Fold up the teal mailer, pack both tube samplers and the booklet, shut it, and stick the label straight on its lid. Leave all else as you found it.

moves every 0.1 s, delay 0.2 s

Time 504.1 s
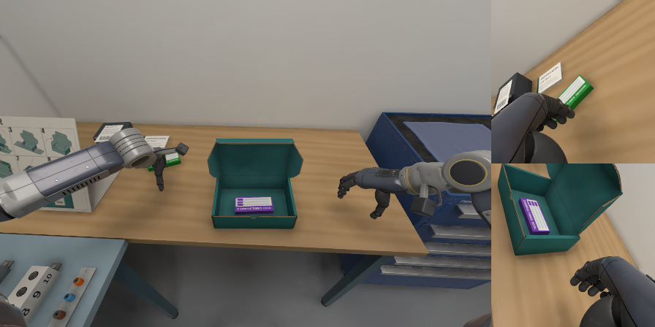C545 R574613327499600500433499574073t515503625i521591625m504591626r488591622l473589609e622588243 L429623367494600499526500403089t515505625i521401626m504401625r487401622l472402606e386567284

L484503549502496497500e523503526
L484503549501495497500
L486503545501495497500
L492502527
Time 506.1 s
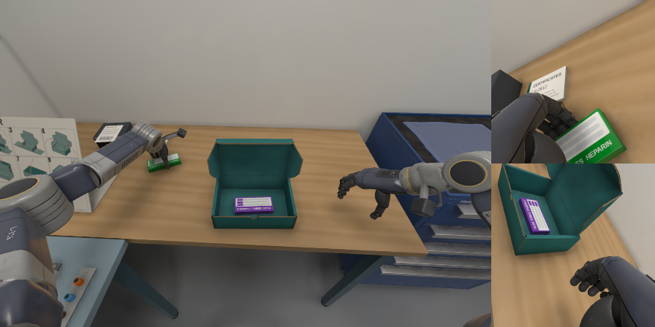C545 R574614327499600500433499574073t515503625i521591625m504591626r488591622l473589609e622589243 L419643399500600500539500408053t516491625i521422626m504423625r487423622l473424609e404578300

Lt499485499i500506500m500505500
Li500507499m501506499l500503500
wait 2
L501479497
L502459494
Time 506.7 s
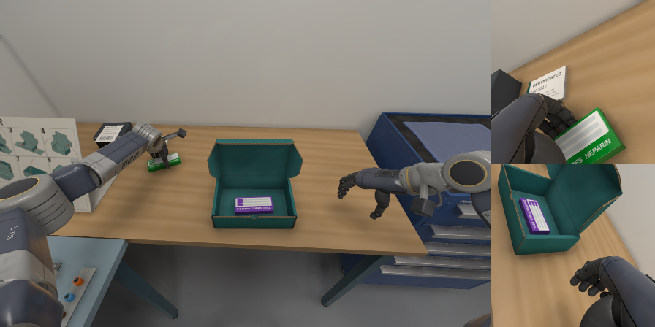C545 R574614327499600500433499574073t515503625i521591625m504591626r488591622l473589609e622589243 L419643399500600500539500408051t516488625i521423625m504423625r487423622l473426609e404577300

L508457482500502500500e482478490
L516468468500504500500e478484485
L521478459500505500500e477489481
L523484455500505500500e478492479
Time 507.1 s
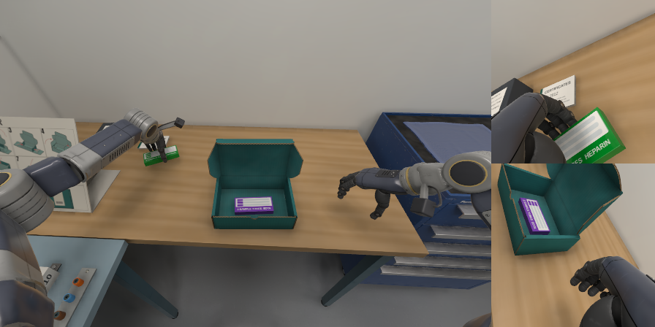C545 R574614327499600500433499574073t515503625i521591625m504591626r488591622l473589609e622589242 L422629394500600500537500407051t515488625i521423625m504423625r487422622l473427609e400572298

L525486452500506500500r501503499e480493479
L526486452499506499500e484493482
L525486452499506499500e487493484
L525486452499506500500e489493486
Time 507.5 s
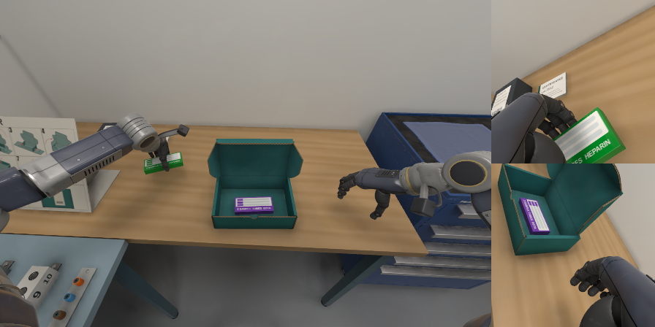C545 R574614327499600500433499574073t515503625i521591625m504591626r488591622l473589609e622589243 L433621372500600501529501404051t515488625i521423625m504423625r488423622l473427609e388567286

L526486451499506500500e491493488
L526486452499506500500e492492490
L526486453500506500500e495493493
L527487454499506500500e498493498
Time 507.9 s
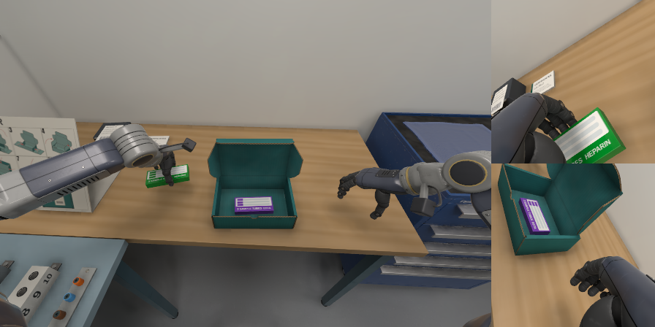C545 R574614327499600500433499574073t515503625i521591625m504591626r488591622l473589609e622588243 L443615354500600501521501402051t515488625i521423625m504423625r488423622l473427609e384564282

L530490459499506500500e504493507
L534494465499505500500e510497517
L538499473499505499500e518499525
L542503481499505500500e525500533
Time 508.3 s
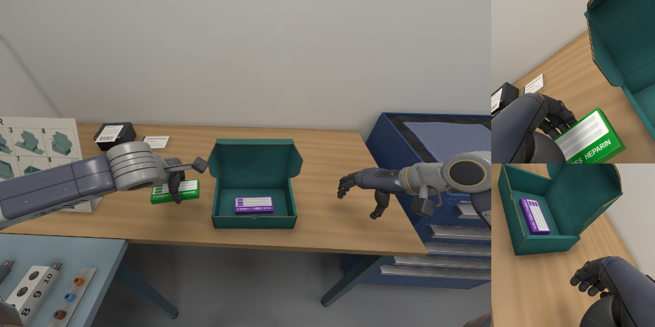C545 R574614327499600500433499574073t515503625i521591625m504591626r488591622l473589609e622589243 L457611334500600501512501401051t515488625i521423625m504423625r488423622l473427609e385561283

L546507488500505500500e535502539
L550510494500505500500e543505539
L551512500500504500500e547508537
L550513506500503500500e548508532
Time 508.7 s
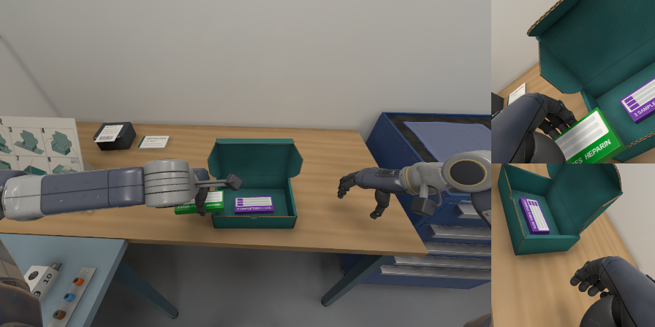C545 R574613327499600500433500574073t515503625i521591625m504591626r488591622l473589609e622588243 L477613329500600500504500400051t515488625i521423625m504423625r488423622l473427609e400561299

L546511515500503499500e544507523
L543508523e540507518
L539507531e539503515
L534506534
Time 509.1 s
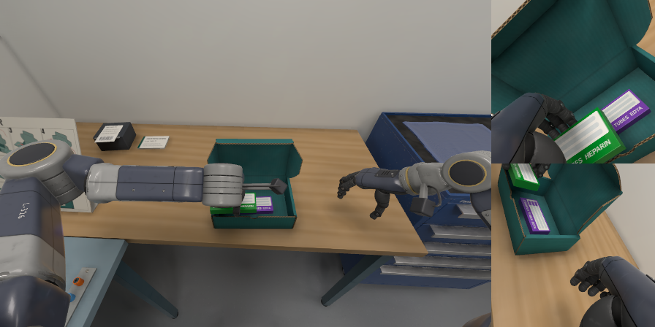C545 R574614327499600500433499574073t515503625i521591625m504591626r488591622l473589609e622589243 L496619334500600500501500400051t515488625i521423625m504423625r488423622l473427609e415565308

L520501523
L505499508
hold
hold
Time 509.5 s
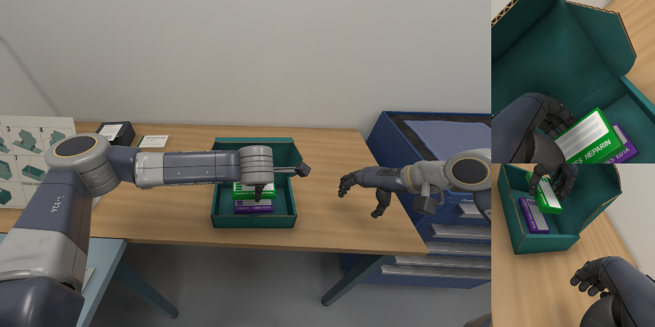C545 R574613327499600500433499574073t515503625i521591625m504591626r488591622l473589609e622588243 L508619345500600500501500400051t515488625i521423625m504423625r488423622l473427609e428564313

hold
hold
hold
L498499499
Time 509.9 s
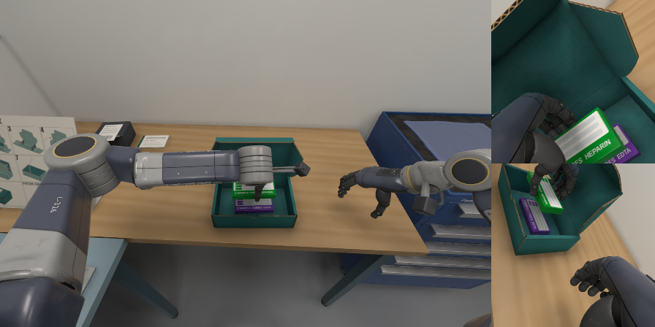C545 R574613327499600500433499574073t515503625i521591625m504591626r488591622l473589609e622588243 L508619345501600500500500400051t515488625i521423625m504423625r488423622l473427609e429564313

hold
hold
hold
hold
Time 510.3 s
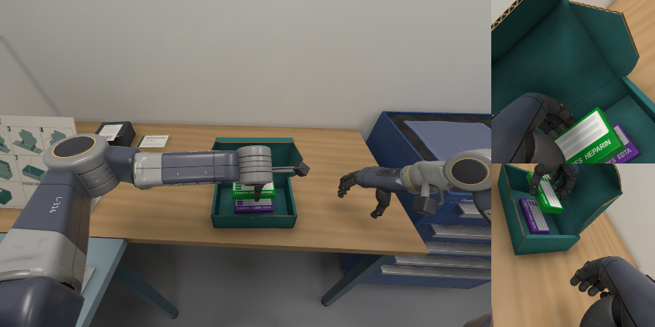C545 R574613327499600500433499574073t515503625i521591625m504591626r488591622l473589609e622588243 L507619345501600500500500400051t515488625i521423625m504423625r488423622l473427609e428564313

L499514502
L498529505
L498536503e503516499
L498533500
L499523498
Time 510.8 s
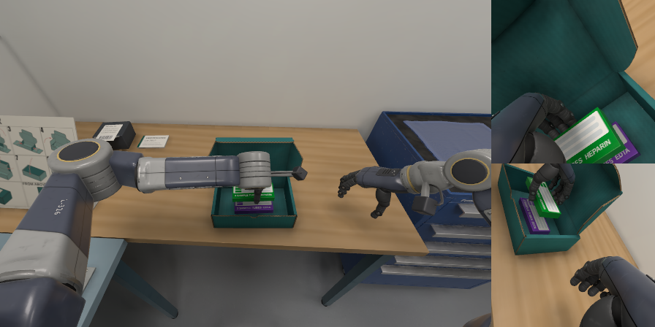C545 R574613327499600500433499574073t515503625i521591625m504591626r488591622l473589609e622588243 L507627346500600500500500400051t515488625i521423625m504423625r488423622l473427609e428569313

L499513499t501486499i499505500m499505500r500502500l501500500
L499505499
hold
hold
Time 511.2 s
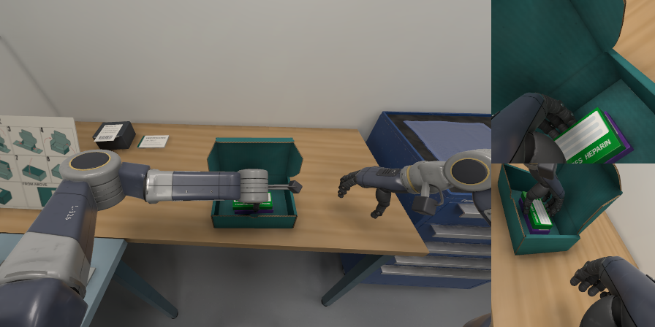C545 R574613327499600500433499574073t515503625i521591625m504591626r488591622l473589609e622588243 L507636347501600500500500400051t516488625i521423625m504423625r488423622l473427609e429573312

hold
L499499499t500493500i500503500m500503500r500501500
L499497499t500499500i500499500m501500500r500499500
L499494499t500501500i500498500m500498500r500498500l500498500
L499488498t500502500i500497500m500497500r500497500l500497500
